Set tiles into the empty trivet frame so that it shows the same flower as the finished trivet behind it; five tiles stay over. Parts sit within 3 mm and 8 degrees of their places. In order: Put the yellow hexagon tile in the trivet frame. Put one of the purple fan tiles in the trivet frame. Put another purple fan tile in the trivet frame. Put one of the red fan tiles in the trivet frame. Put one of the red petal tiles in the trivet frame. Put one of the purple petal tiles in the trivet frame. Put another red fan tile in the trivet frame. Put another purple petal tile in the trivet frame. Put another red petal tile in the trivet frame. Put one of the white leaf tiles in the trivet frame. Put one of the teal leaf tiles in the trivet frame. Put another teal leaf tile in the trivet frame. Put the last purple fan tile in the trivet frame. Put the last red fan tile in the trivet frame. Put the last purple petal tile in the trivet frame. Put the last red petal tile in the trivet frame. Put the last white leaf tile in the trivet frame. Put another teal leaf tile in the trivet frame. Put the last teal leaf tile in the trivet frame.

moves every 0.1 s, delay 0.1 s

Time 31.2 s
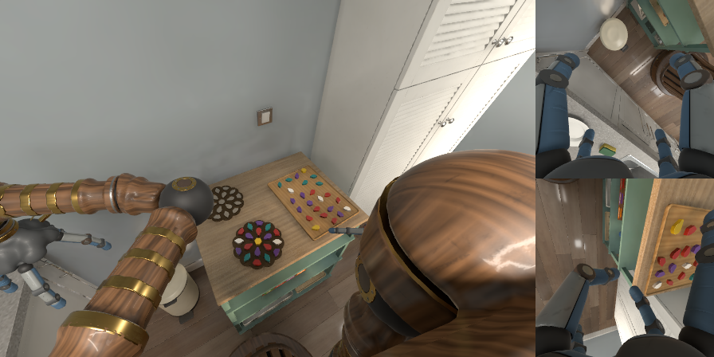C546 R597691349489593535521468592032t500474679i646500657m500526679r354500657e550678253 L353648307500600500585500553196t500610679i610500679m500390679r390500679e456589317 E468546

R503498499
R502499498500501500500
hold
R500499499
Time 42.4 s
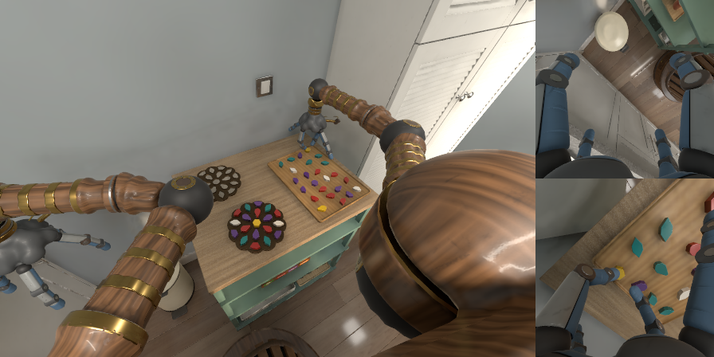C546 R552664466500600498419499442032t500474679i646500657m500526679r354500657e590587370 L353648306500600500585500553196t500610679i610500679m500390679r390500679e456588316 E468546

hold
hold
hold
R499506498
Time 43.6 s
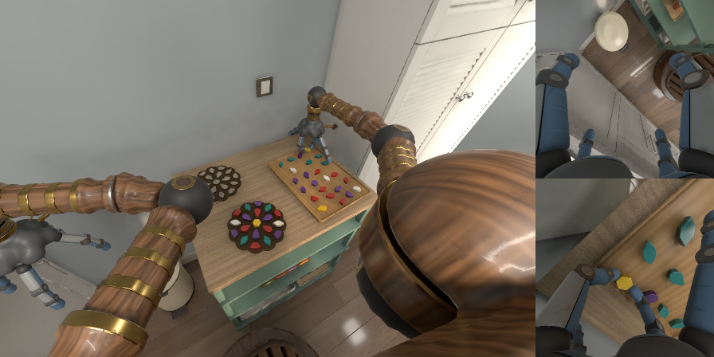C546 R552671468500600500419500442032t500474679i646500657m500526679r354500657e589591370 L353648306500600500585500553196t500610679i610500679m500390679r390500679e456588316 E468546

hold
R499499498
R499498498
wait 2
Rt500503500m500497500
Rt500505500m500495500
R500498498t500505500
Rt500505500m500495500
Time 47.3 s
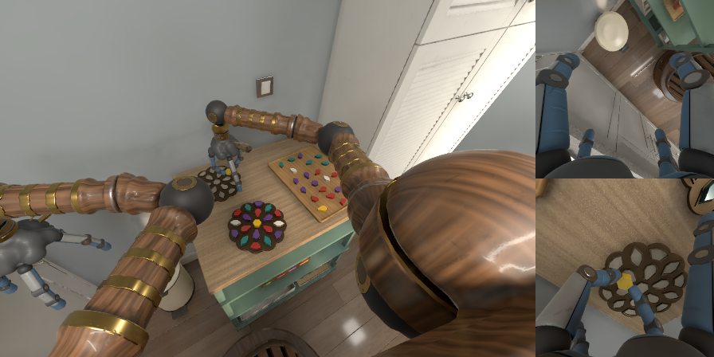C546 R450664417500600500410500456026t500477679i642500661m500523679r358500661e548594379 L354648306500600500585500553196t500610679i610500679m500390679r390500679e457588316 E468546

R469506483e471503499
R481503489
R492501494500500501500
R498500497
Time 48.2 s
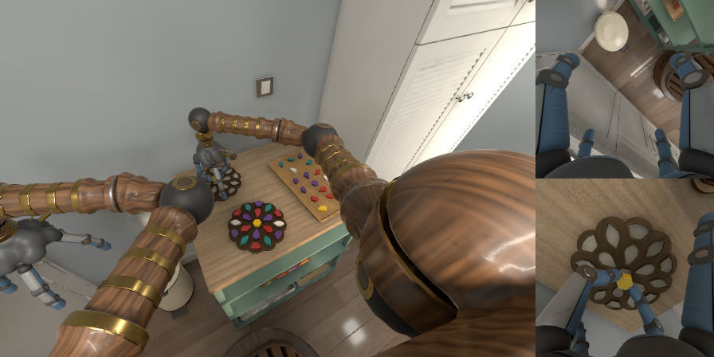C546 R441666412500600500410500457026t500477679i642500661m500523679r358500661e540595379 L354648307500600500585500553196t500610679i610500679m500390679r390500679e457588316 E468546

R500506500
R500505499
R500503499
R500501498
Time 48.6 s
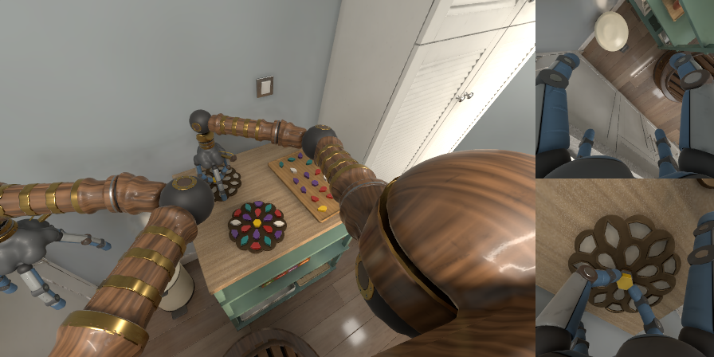C546 R441669412500600499409500458026t500477679i642500661m500523679r358500661e539597378 L354648306500600500585500553196t500610679i610500679m500390679r390500679e457588316 E468546

hold
hold
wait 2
R500500498500499500500
R500502498
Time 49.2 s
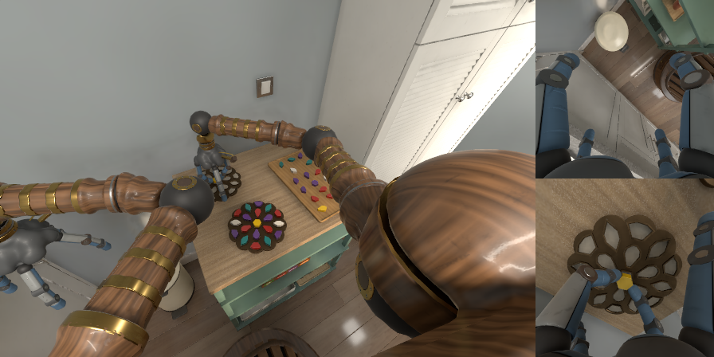C546 R441670412500600500409500458026t500477679i642500661m500523679r358500661e540597378 L354648307500600500585500553196t500610679i610500679m500390679r390500679e457588316 E468546

R500503498
hold
hold
Rt500501500
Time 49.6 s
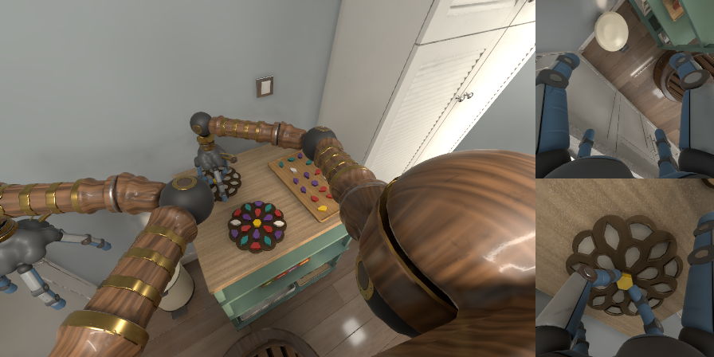C546 R441671412500600500410500457026t500478679i642500661m500523679r358500661e539597378 L354648307500600500585500553196t500610679i610500679m500390679r390500679e457588316 E468546

Rt500501500m500499500
Rt500499500m500501500
Rt500498500m500501500
Rt500497500m500502500
hold
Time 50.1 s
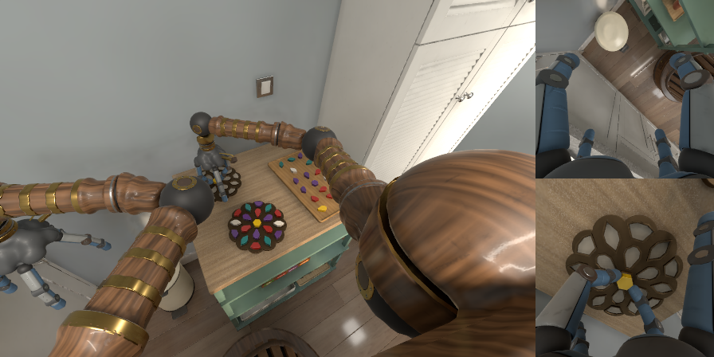C546 R441671412500600499410500457028t500477678i642500661m500524679r358500661e539597378 L354648307500600500585500553196t500610679i610500679m500390679r390500679e457588316 E468546

Rm500502500
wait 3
R500498499t500498501
R500492499
R501484499t500499500m500501500
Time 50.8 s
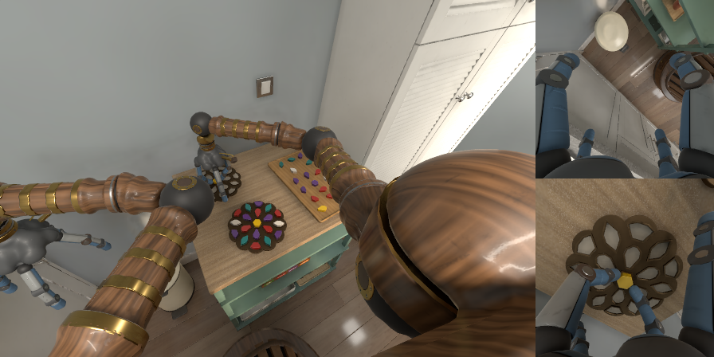C546 R441670412500600499410500457032t500474679i642500661m500526679r358500661e540597378 L354648307500600500585500553196t500610679i610500679m500390679r390500679e457588316 E468546

R505481498i502500498r498500498
R512483497t500501500i503500497m500500499r497500497
R523488495500501500500m500499500r497500497
R533492494500502500500i505500496r495500496e529498500
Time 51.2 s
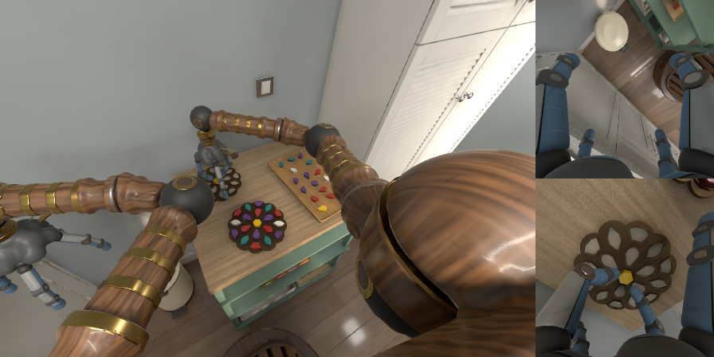C546 R445663412500600500409500458032t500474679i641500662m500526679r359500662e546595379 L354648307500600500585500553196t500610679i610500679m500390679r390500679e457588316 E468546

R543496493500503500500
R549498492500503500500
R551500491499503499500
R551499492499503499500e544503490
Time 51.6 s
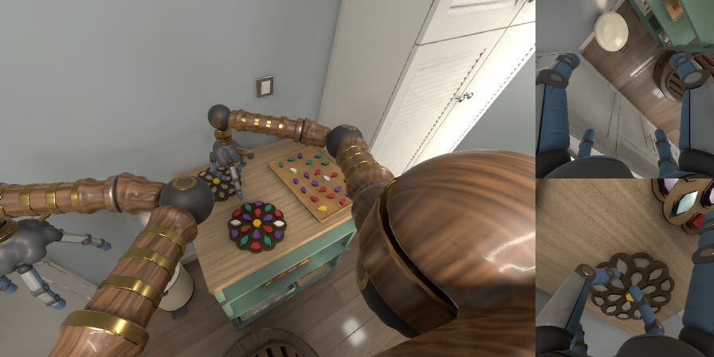C546 R464662409499600500408500462031t500475679i646500658m500525679r354500658e566597376 L354648307500600500585500553196t500610679i610500679m500390679r390500679e457588316 E468546

R551499492e544502488
R551499492500502499500e544503485
R551499492500503499500e543503483
R552499492499503499500e542502481
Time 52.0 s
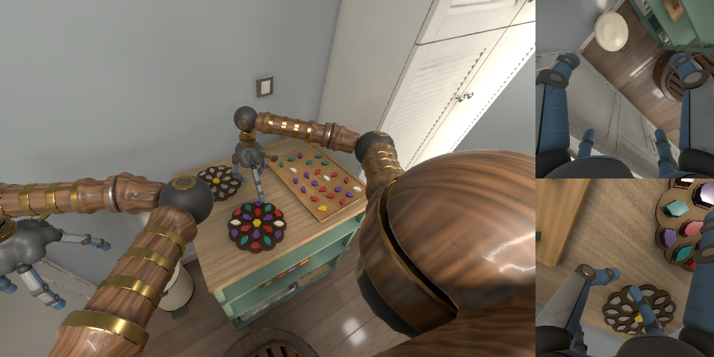C546 R486662406500600501406500465031t500475679i646500657m500525679r354500657e587598369 L353648307500600500585500553196t500610679i610500679m500390679r390500679e456588316 E468546

R552499492499503499500e541502479
R551499492499503500500e540503476
R550499492499503500500e538501475
R551499492500503499500
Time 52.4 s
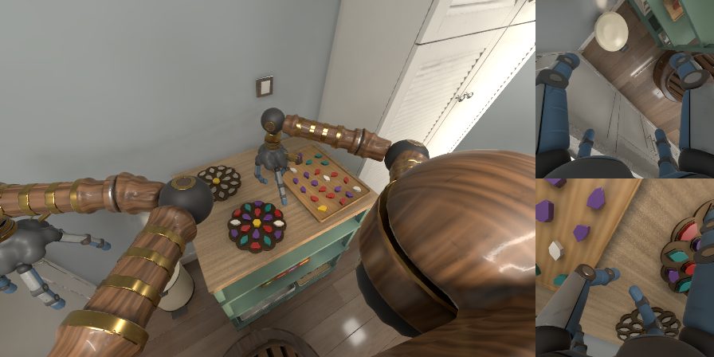C546 R509662403499600500405499469031t500475679i646500657m500525679r354500657e606599358 L353648307500600500585500553196t500610679i610500679m500390679r390500679e456588316 E468546

R551500491500503499500
R549501491499503499500
R542503493
R533505495500502499500
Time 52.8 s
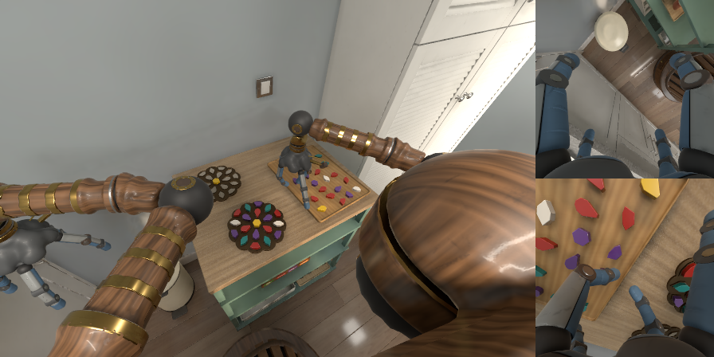C546 R531663400500600500404500474031t500475679i646500657m500525679r354500657e621600344 L353648307500600500585500553196t500610679i610500679m500390679r390500679e456588316 E468546

R520503496
R508501497e504497497
R502500499
R500499499
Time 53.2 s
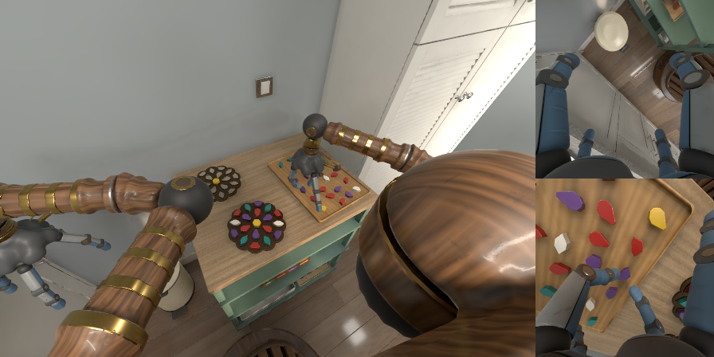C546 R538665399500600500403500475031t500475679i646500657m500525679r354500657e624599341 L353648307500600500585500553196t500610679i610500679m500390679r390500679e455588316 E468546

hold
hold
R499505498500499500500t500503500m500497500
R499511498t500502499i498500502m500497499r502500502
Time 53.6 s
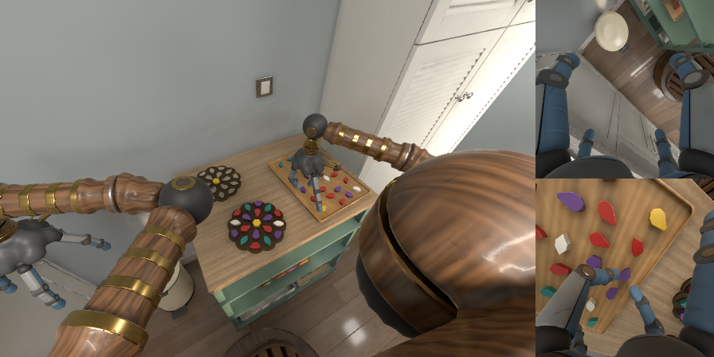C546 R538665399500600500403500474030t500475679i646500657m500525679r354500657e624600341 L353648307500600500585500553196t500610679i610500679m500390679r390500679e456588316 E468546

R499513498500499500500t500502500i499500500m500497500r501500500
R500511499t500501500
R500507499i501500499r499500499
R500503499i505500496r495500496
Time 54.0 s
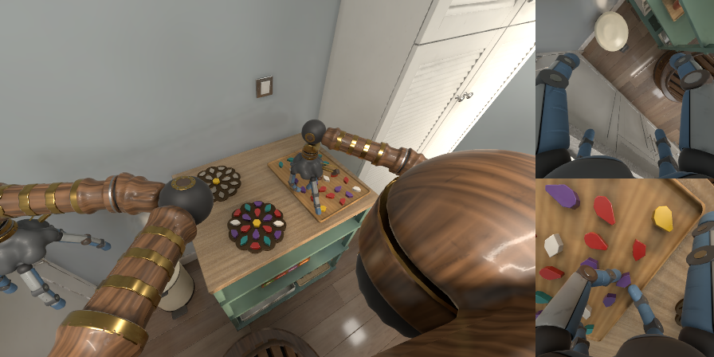C546 R538671398501600500404500473025t500478679i642500661m500522679r358500661e624602340 L353648307500600500585500553196t500610679i610500679m500390679r390500679e456588316 E468546

Ri505500496r495500496
hold
hold
Rt500505500m500494500
Ri501500499r499500499
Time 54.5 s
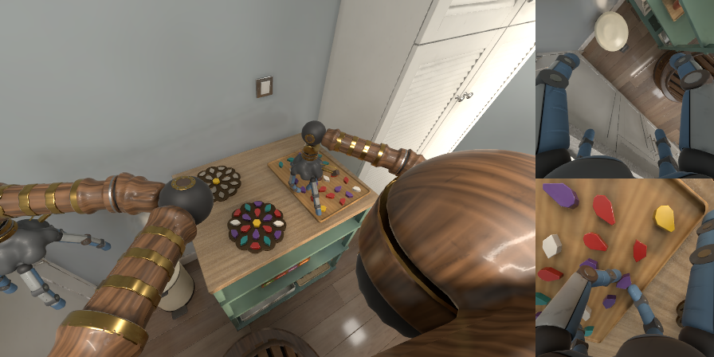C546 R538671398500600500404500473025t500478679i645500659m500522679r355500659e624603340 L353648307500600500585500553196t500610679i610500679m500390679r390500679e456588316 E468546

Rt500505500m500494500
Rt500501499m500497498
Rt500502498i499500500m500496497r501500500
Ri499500501r501500501
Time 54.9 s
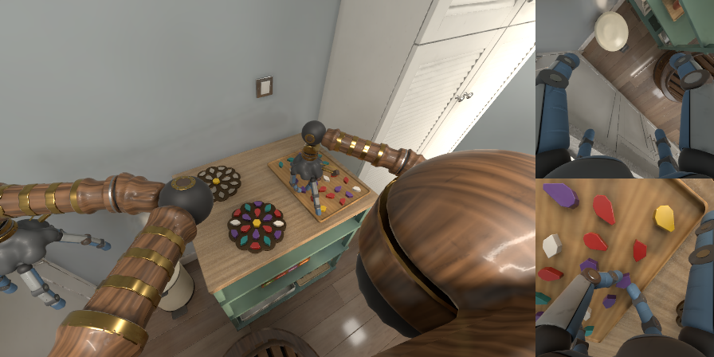C546 R538671399500600500404500473018t500481679i644500659m500518680r356500659e624603340 L353648307500600500585500553196t500610679i610500679m500390679r390500679e456588316 E468546

R499495498t500502499m500498499
R499487498i501500499r499500499
R497482499
R492482501
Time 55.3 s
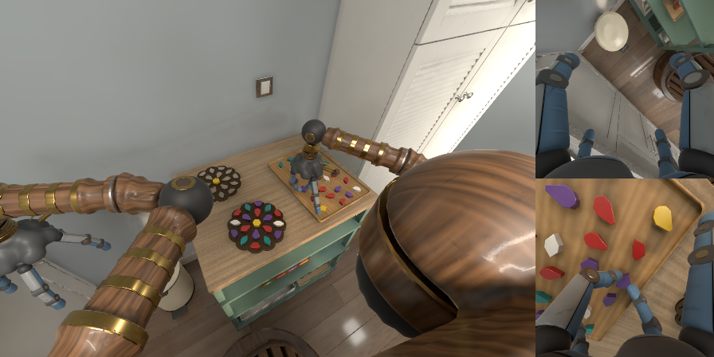C546 R538668398500600500404500474018t500481679i642500661m500519679r358500661e624601340 L353648307500600500585500553196t500610679i610500679m500390679r390500679e456588316 E468546

R482485504500499500500i499500501r501500501
R470490508500498500500i498500502r502500502
R460495511500497500500e470495531
R452497513500497500500i500500499r500500499
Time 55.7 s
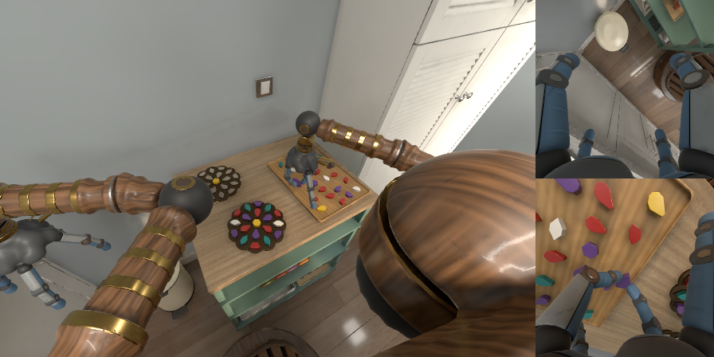C546 R528663401500600500404500472018t500481679i641500662m500519679r359500662e615598350 L353648307500600500585500553196t500610679i610500679m500390679r390500679e456588316 E468546

R448498514500497500500
R447499514501497500500
R447499514501496501500
R447498514501496501500e453496527
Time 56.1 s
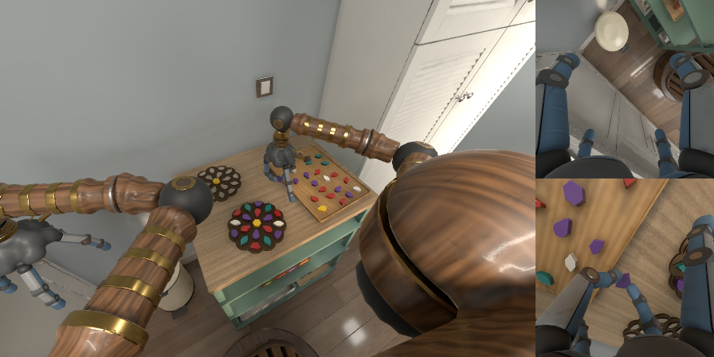C546 R506662408501600499406501467018t500481679i637500665m500519679r363500665e596598364 L353648307500600500585500553196t500610679i610500679m500390679r390500679e456588316 E468546

R448499514501497501500e452494525
R448499514501497500500
R448501514501497500500
R447504514501496501500
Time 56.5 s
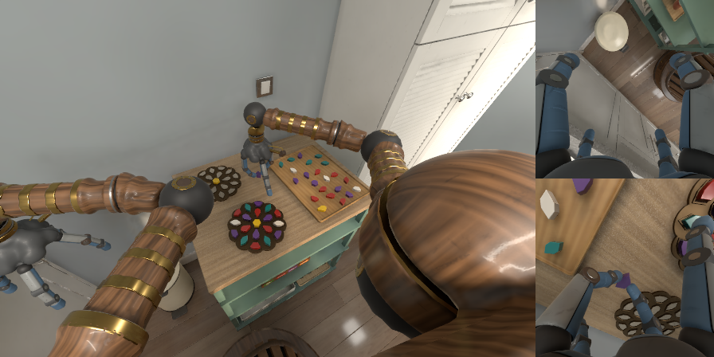C546 R483662415501600499407500462018t500481679i636500666m500519679r364500666e575595374 L353648307500600500585500553196t500610679i610500679m500390679r390500679e456588316 E468546

R452507513501497501500
R461507511501498501500e459498508
R473505507501498501500
R487502503
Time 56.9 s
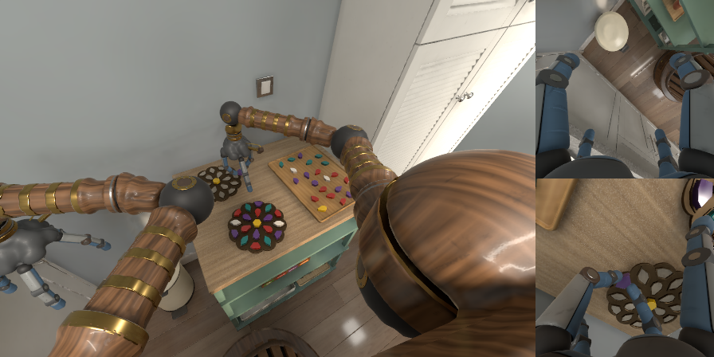C546 R464666421501600499409500458018t500481679i636500666m500519679r364500666e557595378 L354648306500600500585500553196t500610679i610500679m500390679r390500679e457588316 E468546

R496501500
hold
R500499499501500500500
hold
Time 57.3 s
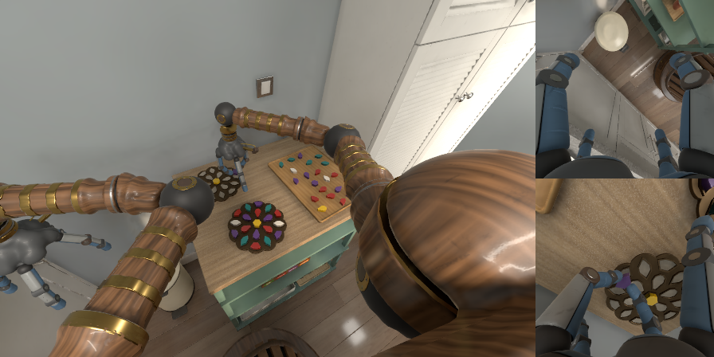C546 R461666422500600499409500458018t500481679i636500666m500519679r364500666e556595378 L354648306500600500585500553196t500610679i610500679m500390679r390500679e457588316 E468546

hold
R500502499500501500500
R500505499500502500500
R500506499
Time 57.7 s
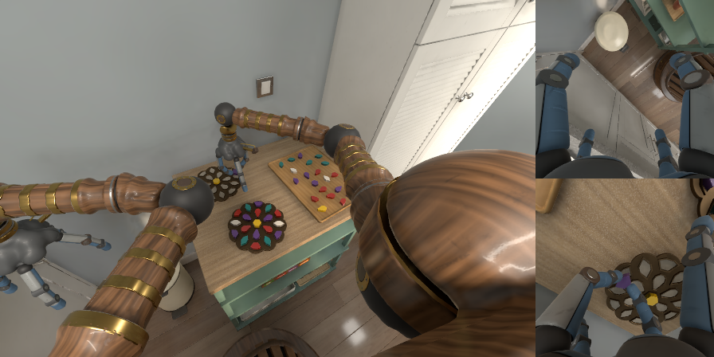C546 R461667422500600499409500458018t500481679i636500666m500519679r364500666e556596378 L354648306500600500585500553196t500610679i610500679m500390679r390500679e457588316 E468546

R500505499
R500503499
R500501498
hold
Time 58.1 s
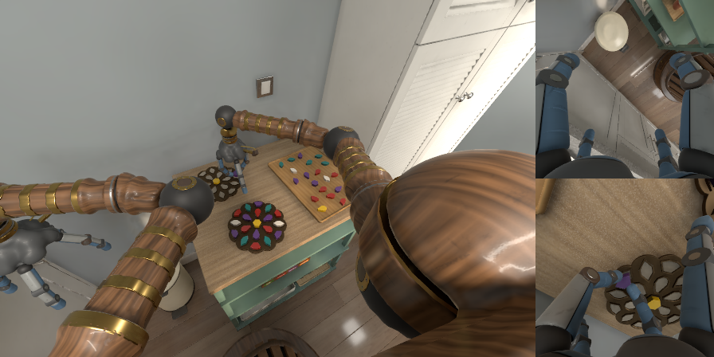C546 R461670422500600499409500459018t500481679i636500666m500519679r364500666e556597377 L354648306500600500585500553196t500610679i610500679m500390679r390500679e457588316 E468546

hold
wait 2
R500500498500501500500
R500502498
R500503498
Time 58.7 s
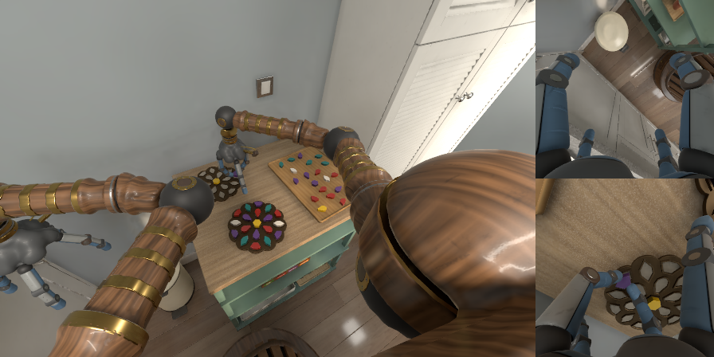C546 R462670422500600499408500460018t500481679i636500666m500519679r364500666e556598377 L354648306500600500585500553196t500610679i610500679m500390679r390500679e457588316 E468546

hold
hold
hold
Rt500501499i503500498m500499499r497500498
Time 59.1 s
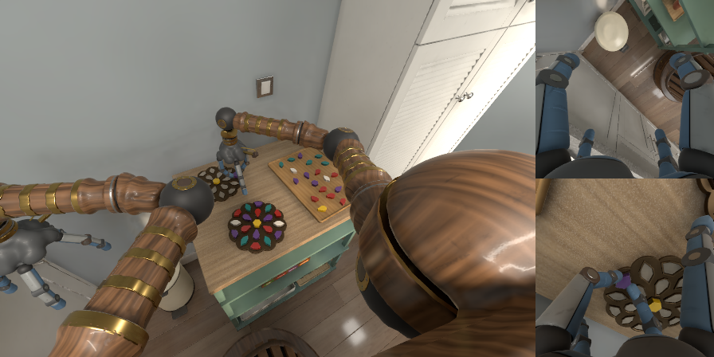C546 R462671422500600499408500460018t500481679i636500666m500519679r364500666e556598377 L354648306500600500585500553196t500610679i610500679m500390679r390500679e457588316 E468546

Rt500501500i501500500m500499500r499500500
Rt500499500m500501500
Rt500498500m500502500
Rt500497500m500503500
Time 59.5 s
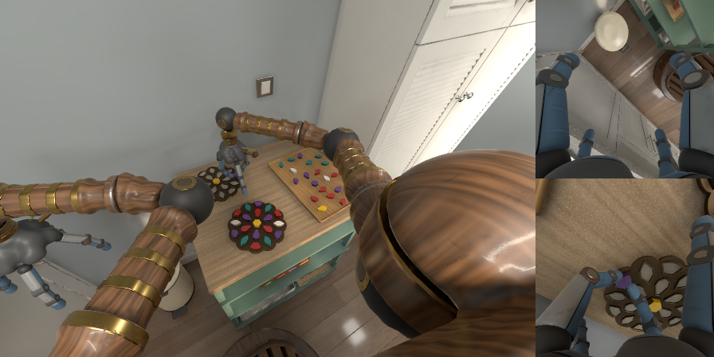C546 R462671421500600499408500460020t500480679i637500665m500520680r364500665e556598377 L354648306500600500585500553196t500610679i610500679m500390679r390500679e457588316 E468546

Rt500497500m500503500
Rt500499500i502500499r498500499
Rm500502500
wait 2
R499495499
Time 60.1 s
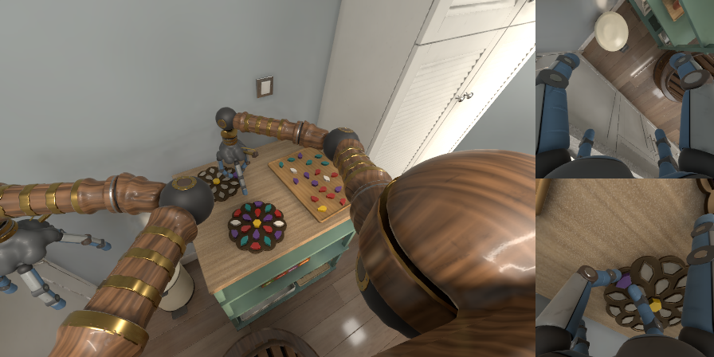C546 R462671422500600499408500460025t500478679i639500664m500522679r361500664e556598377 L354648306500600500585500553196t500610679i610500679m500390679r390500679e457588316 E468546

R499487499
R502482498i502500498r498500498
R508482497i505500496r495500496
R517485497i506500495m500499500r494500495
